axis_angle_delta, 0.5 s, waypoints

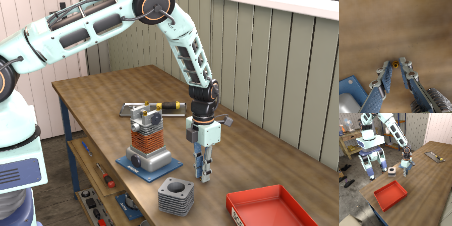R 552 68 24, 0 0 -100, 20 -98 0, 20. Base. Camera 97 -823 680, 33 85 -41, 93 -38 -3

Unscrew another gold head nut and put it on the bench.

position: -2.4 3.8 12.7; rotation: 0.00 0.02 -1.00 31.7; gripper: 2.0
